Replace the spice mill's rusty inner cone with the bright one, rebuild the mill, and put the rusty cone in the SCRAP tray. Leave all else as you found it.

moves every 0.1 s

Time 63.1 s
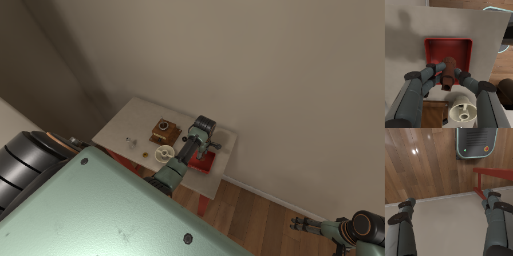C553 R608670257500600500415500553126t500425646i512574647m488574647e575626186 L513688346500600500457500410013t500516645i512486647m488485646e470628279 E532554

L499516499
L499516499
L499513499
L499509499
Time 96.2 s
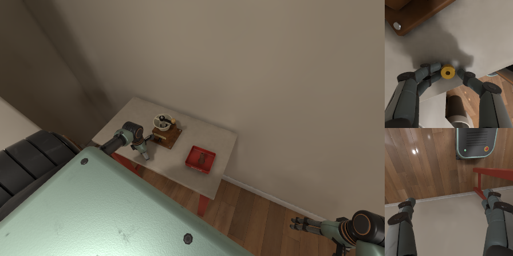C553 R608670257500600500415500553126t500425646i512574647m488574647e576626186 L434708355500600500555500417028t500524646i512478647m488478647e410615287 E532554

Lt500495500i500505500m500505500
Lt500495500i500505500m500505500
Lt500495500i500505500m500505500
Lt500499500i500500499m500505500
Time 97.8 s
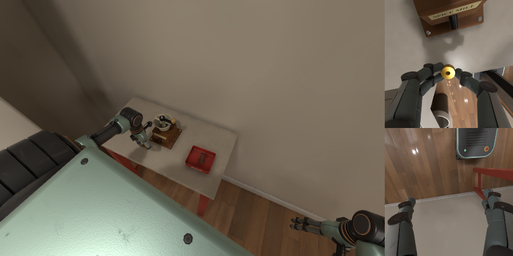C553 R608670257500600500415500553126t500425646i512574647m488574647e576626186 L437689359500600500575500433018t500518645i512482646m488483646e402608292 E532554

L511471514500482500500i500510497
L512473514499482500500
L512473515500483500500
L512474516500482500500
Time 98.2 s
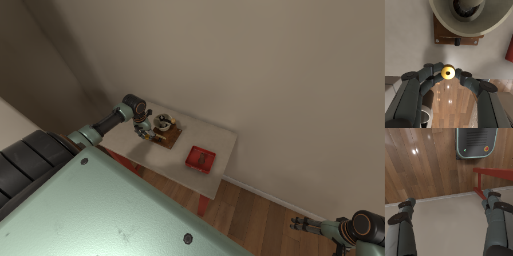C553 R608670257500600500415500553126t500425646i512574647m488574647e576626186 L443676367500600500591500459018t500518645i512482647m488483646e404606297 E532554

L512475516500482500500
L513476516500482500500
L514476517500483500500
L515476518500483500500
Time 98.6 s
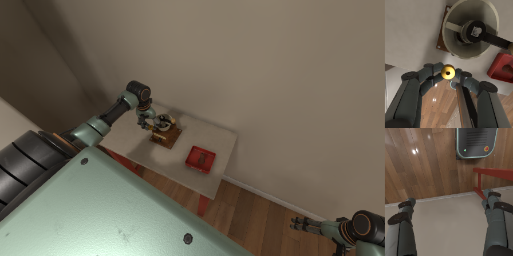C553 R608670257500600500415500553126t500425646i512574647m488574647e576626186 L449666374500600500599500484018t500518645i512482647m488483646e409607304 E532554

L516477519500483500500
L517478521501482500500
L519482523501483500500
L520487524500484500500
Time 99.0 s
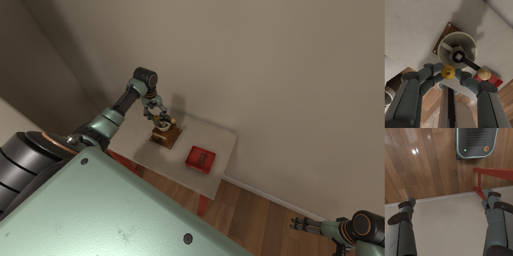C553 R608670257500600500415500553126t500425646i512574647m488574647e576626186 L457658385500600500599500511018t500518645i512482647m488483646e421609312 E532554

L517495520500487500500
L510503512500492500500
L504505504501496500500
L500502500
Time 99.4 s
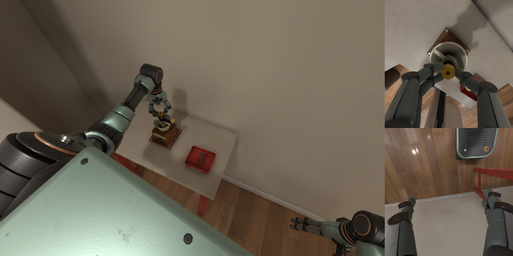C553 R608670257500600500415500553126t500425646i512574647m488574647e575625185 L460659389500600500598500522018t500518645i512482647m488483646e430610316 E532554

hold
hold
hold
hold
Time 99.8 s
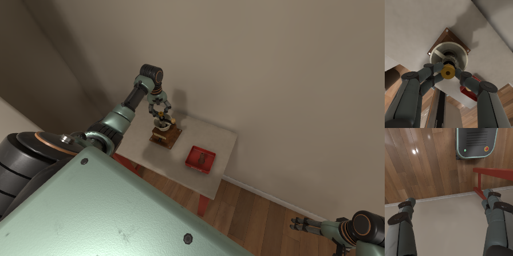C553 R608670257500600500415500553126t500425646i512574647m488574647e576626185 L460659389500600500598500521018t500518645i512482647m488483646e430610316 E532554

L501499499
L501499499
L500499499
hold
hold
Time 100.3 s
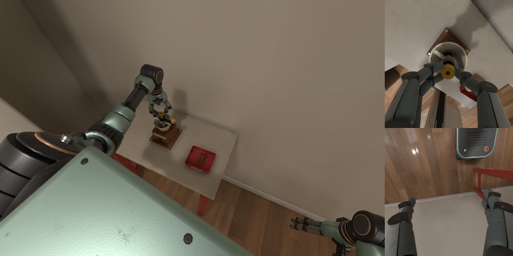C553 R608670257500600500415500553126t500425646i512574647m488574647e576626185 L461659390500600500598500521018t500518645i512482647m488483646e430610316 E532554

L500501499
L500503499
L500505499
L500505498
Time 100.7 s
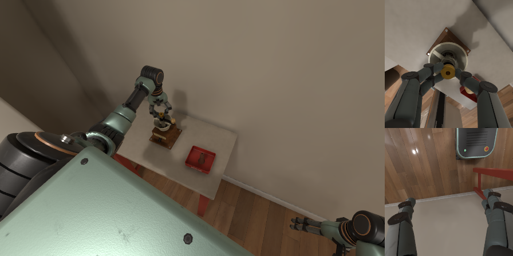C553 R608670257500600500415500553126t500425646i512574647m488574647e576626185 L461661390500600500598500521018t500518645i512482647m488483646e431610316 E532554

L500505498
L500505499
hold
L500500499500500500500
hold
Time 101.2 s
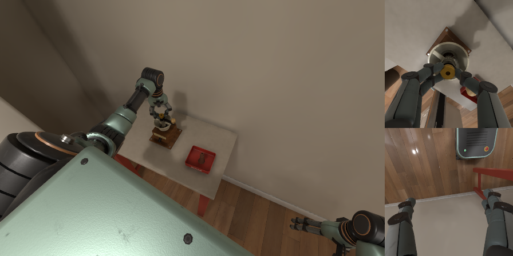C553 R608670257500600500415500553126t500425646i512574647m488574647e576626186 L461662390500600500598500521018t500518645i512482647m488483646e431611316 E532554

hold
L500500499500515500500t500483493i500515495m500513496
L500500499500531500500t500482492i500516494m500514495
L500500499500543500500
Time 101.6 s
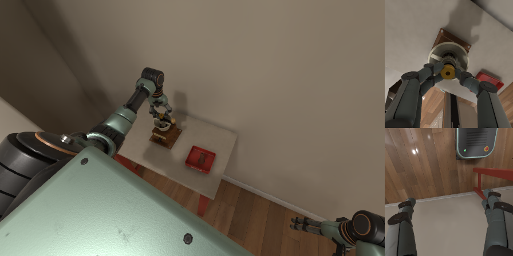C553 R608670257500600500415500553126t500425646i512574647m488574647e576626186 L461662390500600500600500492018t500518645i512483646m488483646e432611316 E532554

L500500499500549500500
L499500499500552500500
L499500499500552500500
L499500499500552500500
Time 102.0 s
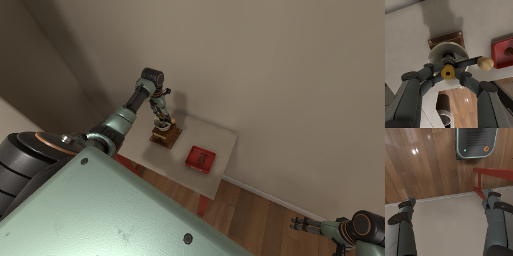C553 R608670257500600500415500553126t500425646i512574647m488574647e576626186 L460663389500600500567501426017t500518645i512483646m488483646e431611316 E532554

L499500499500552500500
L499500500499552500500
L499500500499551500500
L499500500500552500500
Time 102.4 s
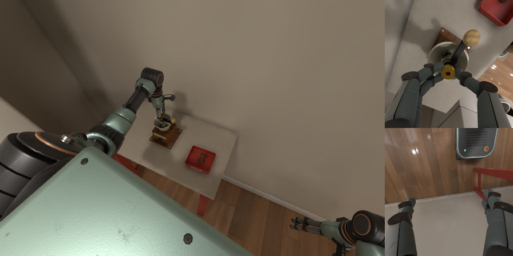C553 R608670257500600500415500553126t500425646i512574647m488574647e576626186 L460663389500600500495500400017t500518645i512483646m488484646e431611316 E532554

L499500500500551500500
L499499500500552500500
L500499500500553500500
L500500500500552500500
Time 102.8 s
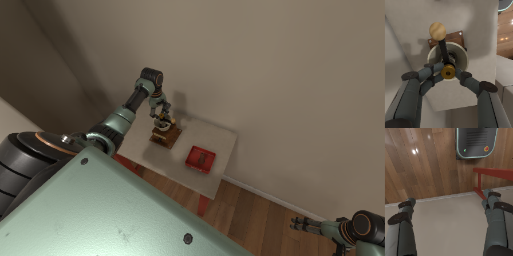C553 R608670257500600500415500553126t500425646i512574647m488574647e576626186 L460663389500600500427500432017t500518645i512483646m488484646e431610316 E532554

L500499500500551500500
L500499500500552500500
L500500500500551500500
L501499500500551500500
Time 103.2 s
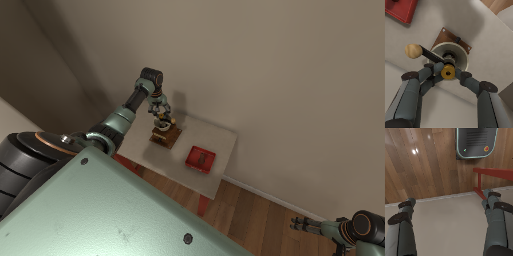C553 R608670257500600500415500553126t500425646i512574647m488574647e576626186 L460663390500600500400500501017t500518645i512483646m488484646e431610316 E532554

L501499500500553500500
L501499500500553500500
L501499500500552500500
L501499500500552500500
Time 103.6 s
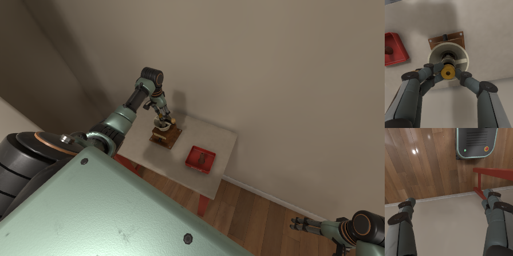C553 R608670257500600500415500553126t500425646i512574647m488574647e576626186 L460663390500600500424500564017t500518645i512483646m488484646e432610316 E532554

L501499500501552500500
L501499499501552500500
L501499499500551500500
L501499499500546500500
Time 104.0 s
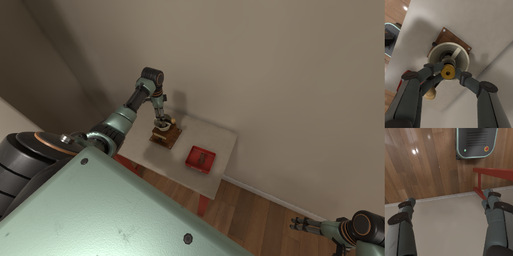C553 R608670257500600500415500553126t500425646i512574647m488574647e576626186 L460663390500600499498501600017t500518645i512483646m488484646e432610316 E532554

L501499499500537500500
L501499499501522500500
L501499499501508500500
hold
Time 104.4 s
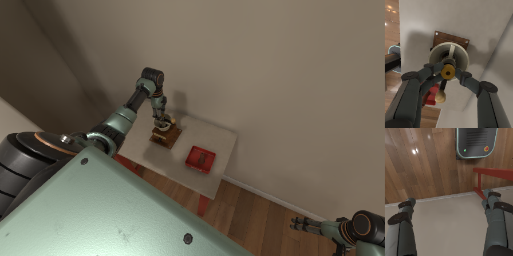C553 R608670257500600500415500553126t500425646i512574647m488574647e576626186 L461663390500600500525500597017t500518645i512483646m488484646e432611316 E532554

hold
L500499500500499500500t500490497i500508498m500507498
Lt500501500i500501500m500501500
L500499499500498500500t500502500i500499500m500499500
L500500499500495500500t500503500i500498500m500498500
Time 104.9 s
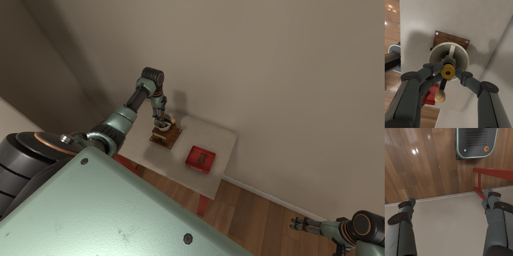C553 R608670257500600500415500553126t500425646i512574647m488574647e576626186 L461663390500600500523500597022t500520645i512481647m488482647e432610316 E532554

L500500499500483500500t500503500i500497500m500497500
L499499498500468500500t500503500i500497500m500497500
L499499498500455500500i500497500
L499499498501449500500m500497500
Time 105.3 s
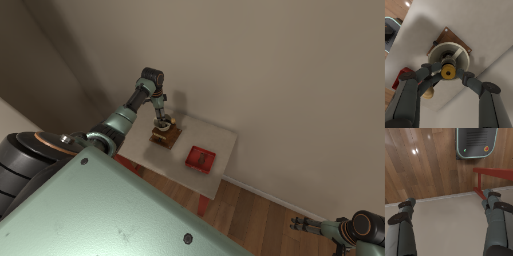C553 R608670257500600500415500553126t500425646i512574647m488574647e576626185 L460663390500600500472500596028t500523645i512478647m488479647e432610316 E532554

L499498498501445500500t500501500
L499498499500444500500
L500499499500444500500
L500499499500445500500
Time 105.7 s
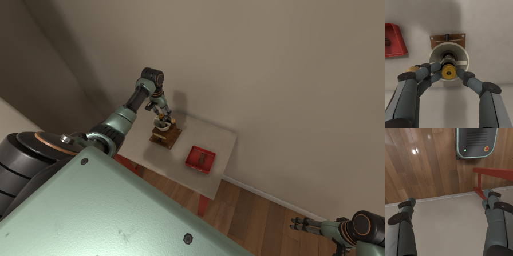C553 R608670257500600500415500553126t500425646i512574647m488574647e576626185 L460663390500600500410500544030t500524645i512477647m488477647e431610316 E532554

L500499499500445500500
L499499499500446500500
L500499498500445500500
L500499498500445500500
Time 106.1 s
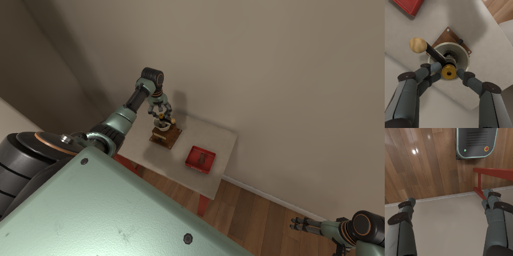C553 R608670257500600500415500553126t500425646i512574647m488574647e576626185 L460663390500600500406500466030t500524645i512477647m488477647e431610316 E532554

L500499499501445500500
L500499499501444500500
L500499499500446500500
L499499499500445500500
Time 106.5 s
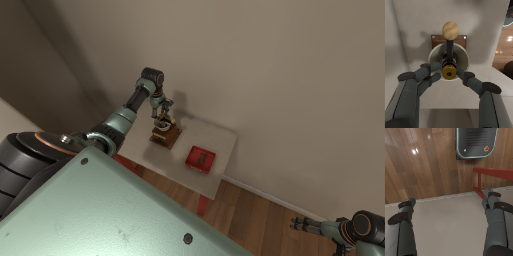C553 R608670257500600500415500553126t500425646i512574647m488574647e576626185 L460663390500600500453500412030t500524645i512477647m488477647e432611316 E532554

L500498499500446500500
L500498499500444500500
L500499499501445500500
L500499498501445500500
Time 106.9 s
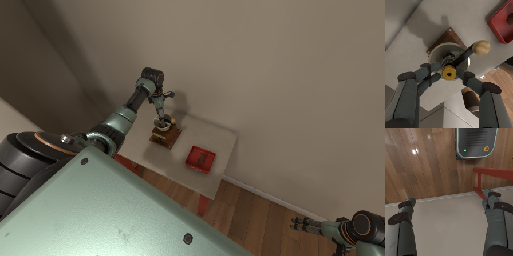C553 R608670257500600500415500553126t500425646i512574647m488574647e576626185 L460663390500600500542500409030t500524645i512477647m488477647e432610316 E532554

L500499498500446500500
L499499499500446500500
L499499499500445500500
L500499499500445500500
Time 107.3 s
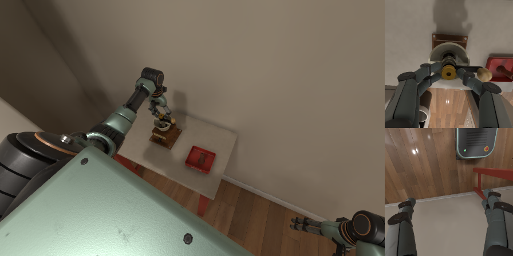C553 R608670257500600500415500553126t500425646i512574647m488574647e576626185 L460663390500600500595500469030t500524645i512477647m488477647e431610316 E532554

L500499499501444500500
L500498499501446500500
L499498499500444500500
L499499499500446500500
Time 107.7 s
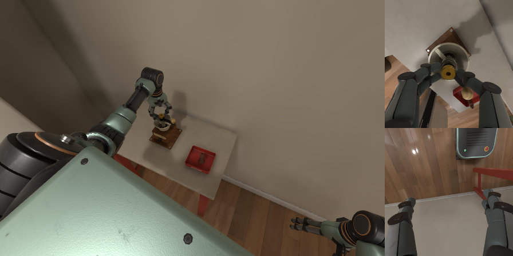C553 R608670257500600500415500553126t500425646i512574647m488574647e576626185 L460663390500600500588500548030t500524645i512477647m488477647e431610316 E532554

L500499499500453500500
L500499498500460500500
L500499498500477500500
L500499499500492500500
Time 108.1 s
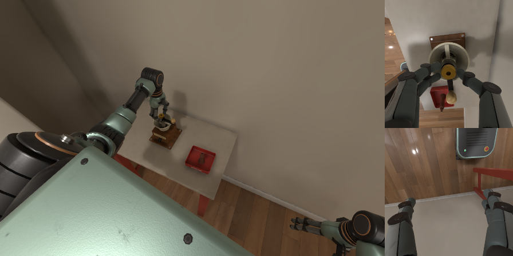C553 R608670257500600500415500553126t500425646i512574647m488574647e576626185 L460663389500600500557500582030t500524645i512477647m488477647e431610316 E532554

hold
hold
Lt500496500i500505500m500505500
L500498499500501500500t500495500i500506500
L500498499500502500500t500495500i500506500m500506500
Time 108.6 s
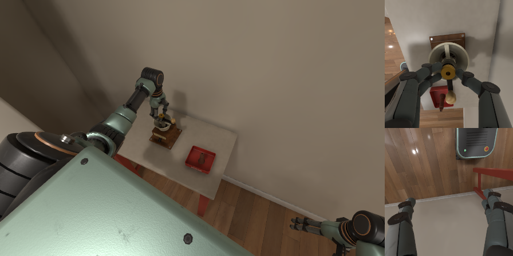C553 R608670257500600500415500553126t500425646i512574647m488574647e576626185 L460663390500600500556500583024t500521645i512480647m488480647e431610316 E532554

L499499498501502500500t500495500i500506500m500506500
L499499498501502500500t500499499i500502499m500501499
L500499499500502500500t500489496i500509497m500508497
Lt500479490i500516493m500515493
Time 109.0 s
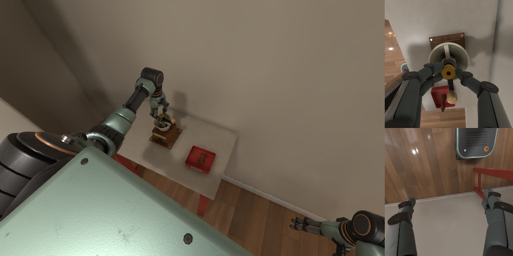C553 R608670257500600500415500553126t500425646i512574647m488574647e576626185 L460662390500600500559500581021t500520646i512482647m488482647e431610316 E532554

L500499499500504500500t500473486i500521490m500520491
L499499499500517500500t500474487i500521491
L499498498500532500500m500520492
L499498498500544500500
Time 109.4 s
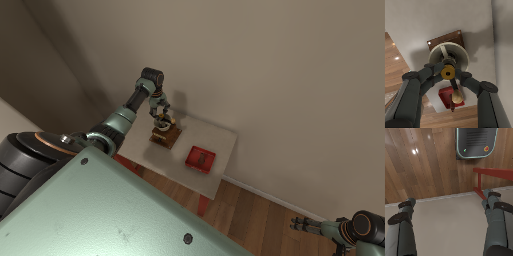C553 R608670257500600500415500553126t500425646i512574647m488574647e576626185 L460663389500600500577500563017t500518644i512484646m488484646e431610316 E532554

L499498499500550500500
L499498499500554500500
L499498499501556500500
L499498499501556500500
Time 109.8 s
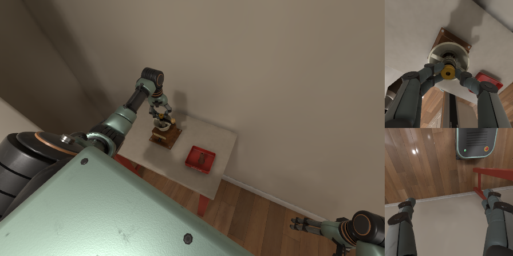C553 R608670257500600500415500553126t500425646i512574647m488574647e576626185 L460663389500600500600500492017t500518644i512484646m488484646e431611315 E532554

L499498500500556500500
L499498500500555500500
L499498500500556499500
L499498500500556499500
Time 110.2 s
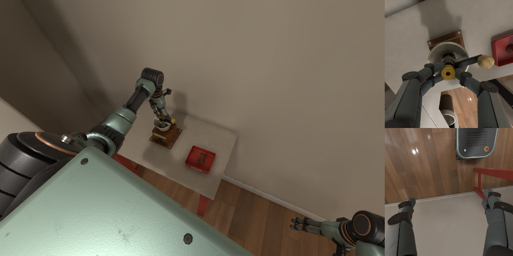C553 R608670257500600500415500553126t500425646i512574647m488574647e576626186 L460663389500600500561500421017t500518644i512484646m488484646e431611316 E532554

L500498500500555500500
L500498500500555500500
L500498500500555500500
L500498500500556500500
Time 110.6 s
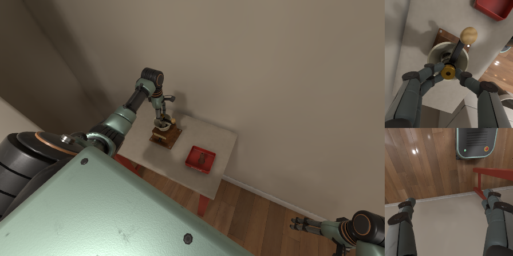C553 R608670257500600500415500553126t500425646i512574647m488574647e576626186 L460663389500600500495500400017t500518645i512484646m488484646e431611316 E532554

L501498500500556500500
L501498500500556499500
L501498500500556499500
L501498500500554500500
